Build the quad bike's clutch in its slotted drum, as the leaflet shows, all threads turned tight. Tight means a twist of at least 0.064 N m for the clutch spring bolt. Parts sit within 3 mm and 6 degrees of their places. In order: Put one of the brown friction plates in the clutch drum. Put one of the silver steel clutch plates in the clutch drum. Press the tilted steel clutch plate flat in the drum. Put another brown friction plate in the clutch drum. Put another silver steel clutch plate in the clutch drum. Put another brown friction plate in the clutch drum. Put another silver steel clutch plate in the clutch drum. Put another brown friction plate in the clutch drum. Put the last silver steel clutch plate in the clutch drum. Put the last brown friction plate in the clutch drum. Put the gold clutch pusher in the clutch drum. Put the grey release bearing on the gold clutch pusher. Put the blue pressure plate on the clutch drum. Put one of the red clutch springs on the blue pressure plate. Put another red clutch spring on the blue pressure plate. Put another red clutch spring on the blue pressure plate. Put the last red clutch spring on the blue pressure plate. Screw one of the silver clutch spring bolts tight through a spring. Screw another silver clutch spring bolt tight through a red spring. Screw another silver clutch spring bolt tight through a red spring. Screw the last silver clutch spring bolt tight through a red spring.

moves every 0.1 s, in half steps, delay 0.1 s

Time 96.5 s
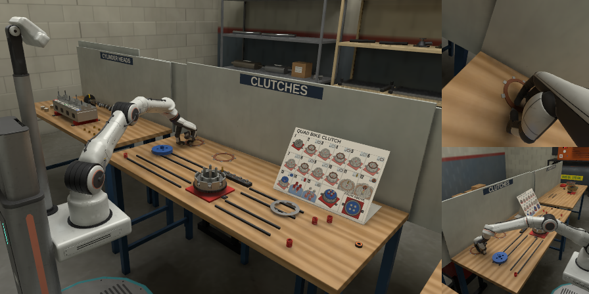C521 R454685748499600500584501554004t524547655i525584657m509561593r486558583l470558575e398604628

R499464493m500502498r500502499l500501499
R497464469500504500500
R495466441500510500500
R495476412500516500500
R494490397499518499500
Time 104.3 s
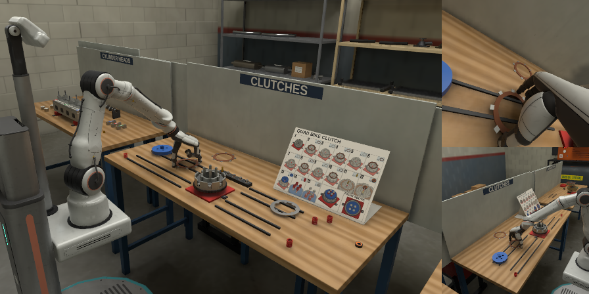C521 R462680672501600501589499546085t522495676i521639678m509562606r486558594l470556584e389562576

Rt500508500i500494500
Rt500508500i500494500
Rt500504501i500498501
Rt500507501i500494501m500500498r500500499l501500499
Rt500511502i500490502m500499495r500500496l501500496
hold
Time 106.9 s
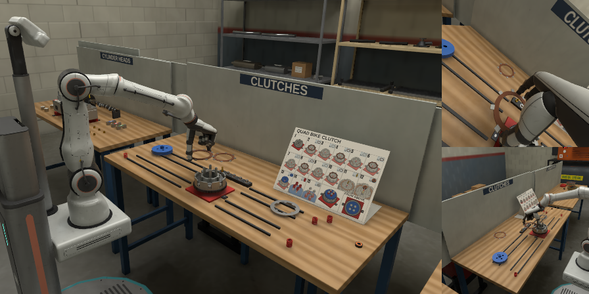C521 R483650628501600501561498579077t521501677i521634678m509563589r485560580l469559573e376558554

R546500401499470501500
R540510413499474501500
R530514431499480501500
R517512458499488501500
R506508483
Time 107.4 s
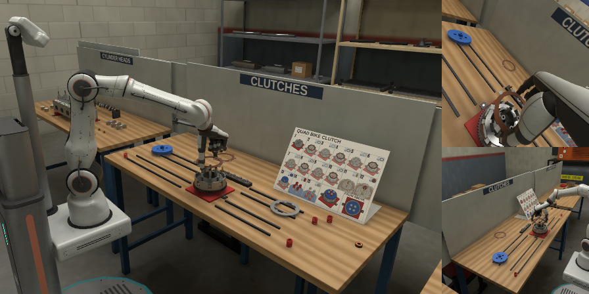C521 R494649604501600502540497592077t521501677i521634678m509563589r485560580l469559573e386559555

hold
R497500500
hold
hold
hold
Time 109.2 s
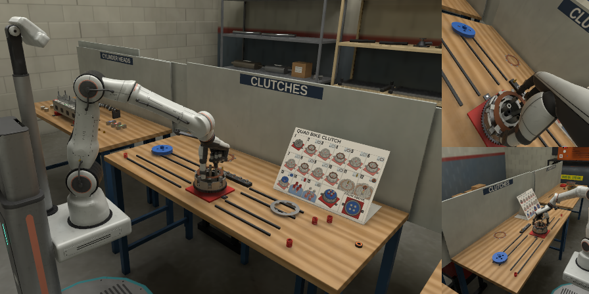C521 R494660601500600501539499592077t521501677i521634678m509563589r485560580l469559573e390559555

Rt500507501i500493501
Rt500502500i500498500
Rt500499500i500501500
Rt500499500i500501500
Rt500498500i500502500
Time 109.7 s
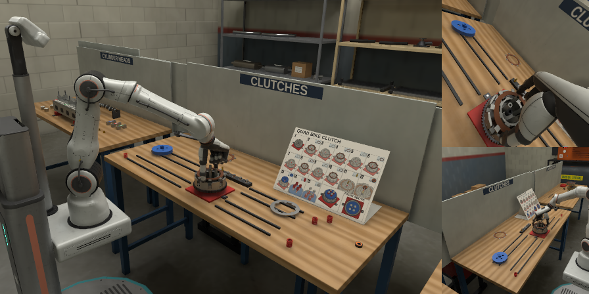C521 R494661601500600501539499592079t521500676i521636678m509563589r485560580l469559573e391560555

Rt500498500i500502500
Rt500493500i500505500m500499502r500499502l500499502
R499500499t500492500i500505500m500499508r501496504l500500504
Rm500499508r500498508l500499505
Rm500500509r500499506l502496506
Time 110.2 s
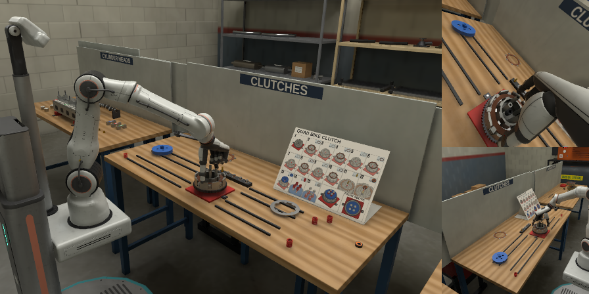C521 R494662601501600501539499592089t521491676i521642678m509562594r486557583l468559575e391560555

Rm500500508r500500504l501497507
Rm500500507r500500503
Rr500500503
Rr500500503l501500502
Rr500500503
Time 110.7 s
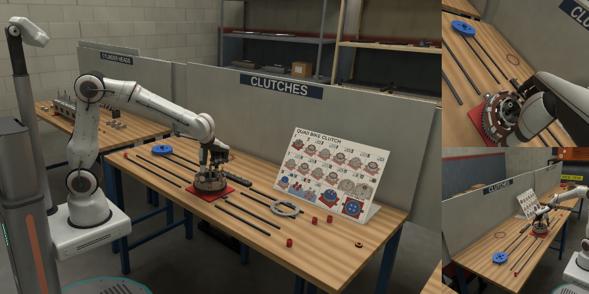C521 R494662601500600501539499592091t521490676i521642678m509562605r486557591l469556583e391560555

R500494500r500500503
R506472497
R518452490500504500500i501501500
R554470472500510500500
R589502457500516500500
R606524448499520501500
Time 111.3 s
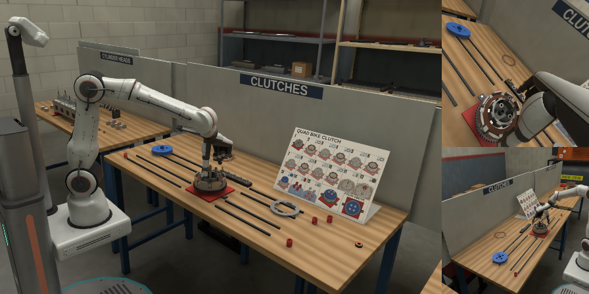C521 R500655599501600501542498591091t521490676i521644678m509562605r486557593l470556584e393560555

R609526446500520500500
R612526443500520497500
R611526444500520497500
R612526446499522496500
R612526446499522496500
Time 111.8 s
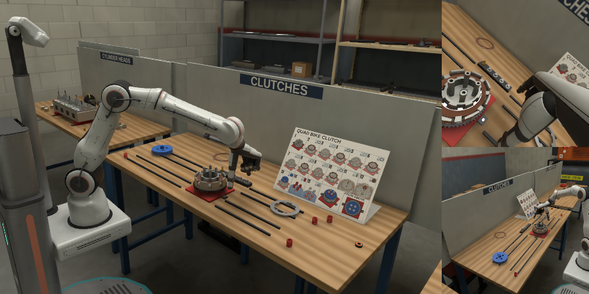C521 R527661585499600501556499583091t521490676i522643678m509562605r486557593l470556584e416568553

R612526446499522496500
R611526444499520496500
R608524447499520496500
R601522451500520494500
R578518462500516494500
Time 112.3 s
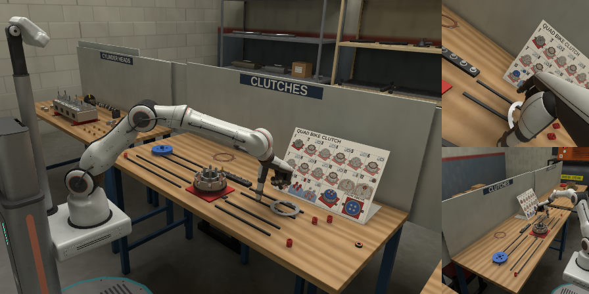C521 R560669569499600501572500569091t521490676i522643678m509562605r486557593l470556584e439586549

R554512472499510496500
R528504486499506496500
hold
hold
hold
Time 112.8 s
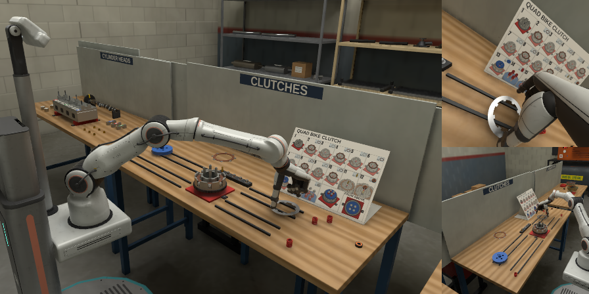C521 R573672563500600501578499563091t521490676i522643678m509562605r486557593l470556584e448597547

hold
hold
R497496500
R499494501
hold
hold
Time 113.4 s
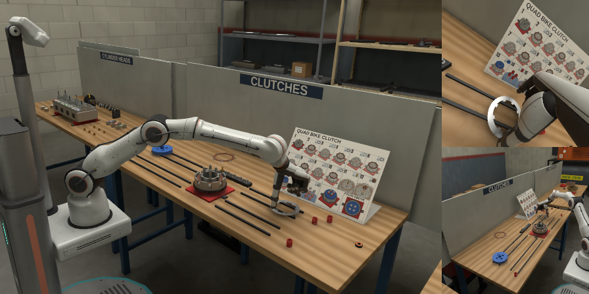C521 R573672563501600501578499562091t521490676i522643678m509562605r486557593l470556584e447596547

hold
R493518499
R489538497
R492542497
R496530499
R497516500
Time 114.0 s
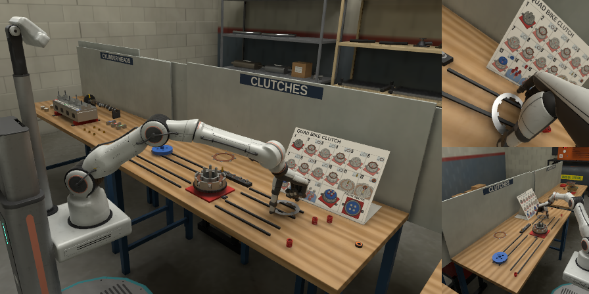C521 R572679563501600501578499562091t521490676i522643678m509562605r486557593l470556584e448596546

Rt501504500i500497500
Rt501506500i500495500
Ri500495500
Rt500507500i500495500
Rt500508500i500494500
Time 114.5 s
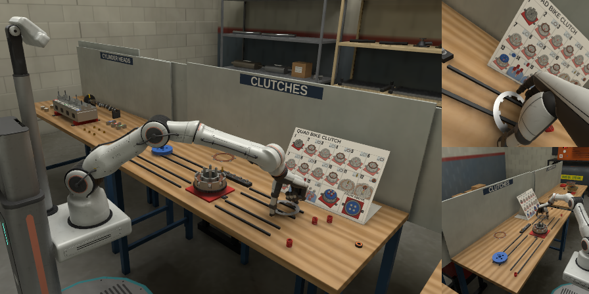C521 R572680563501600501578499562087t521493676i522640678m509562605r486557593l470556584e448597546

Rt500508500i500494500
Rt500509501i500494500
Rt500504501i500493500
Rt500507501i500495501
Rt500510501i500493501m500500496r500500496l500500497
Rl501500496
Rt500511501i500493501m500500495r500500496
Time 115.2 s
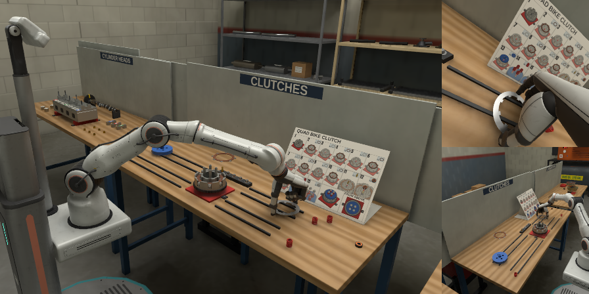C521 R572680563501600501578499562078t521499676i521633678m509562604r486557593l470556584e448597547

Rm500500495r500500496l501501496
hold
Rm500500496r500501496l500501497
R496498501m500500496r500501496l500501497
R484482507
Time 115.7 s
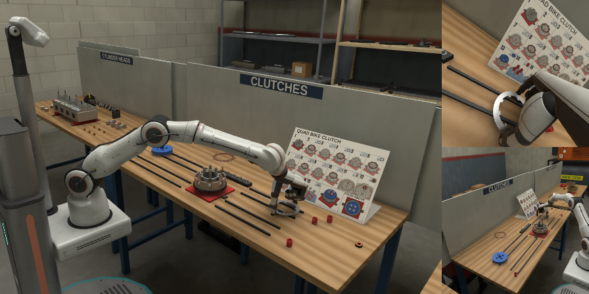C521 R572680563501600501578499562077t521499676i521633678m509562597r486557586l470557578e448597546

R470462515501498499500i500492501m500501496r499501497l500501497
R443442528501494499500
R416438540500492500500t501509501r499502498
R401434547499492501500
R396432552499490501500
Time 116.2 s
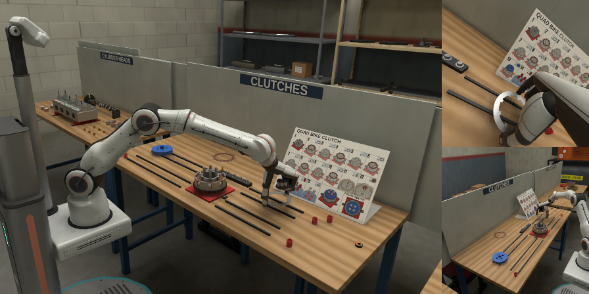C521 R561671569502600501576498565077t521500676i521634678m509563591r486558582l469558574e437584549

R396432552500490503500
R396436552500490503500
R392438553500488503500
R391446552500488503500
R388460554501490504500
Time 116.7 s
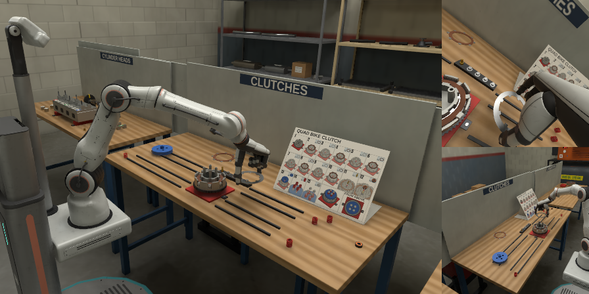C521 R533654583503600501570498571077t521500676i521634678m509563591r485559581l469558574e411566553

R384472559501490504500
R385488557501488504500
R392502553500488503500
R412510542500492503500
R438510531501494504500
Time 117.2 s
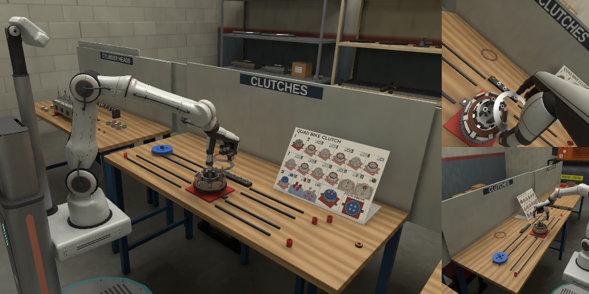C521 R503648598503600501563498578077t521500676i521634678m509563591r485559581l469558574e385559554

R467506515
R490502504
hold
hold
hold
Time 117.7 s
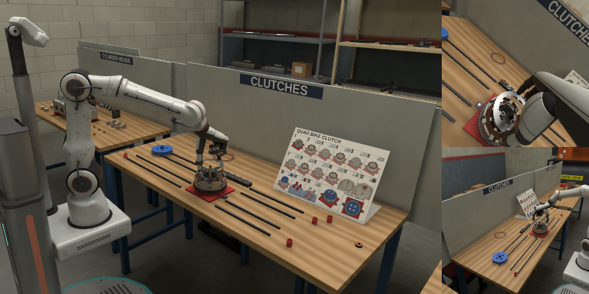C521 R494650602501600501561498579077t521500676i521634678m509563591r485559581l469558574e380558554

hold
R501500499
hold
hold
hold
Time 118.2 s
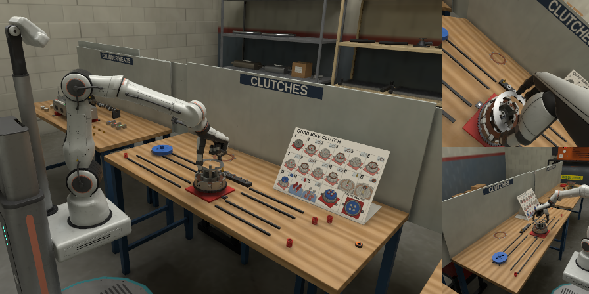C521 R495650602501600502561498579077t521500676i521634678m509563591r485559581l469558574e380558554

R497522497t499509500i501492501r500501500
R497542497
R499544499
R499532499
R499524499
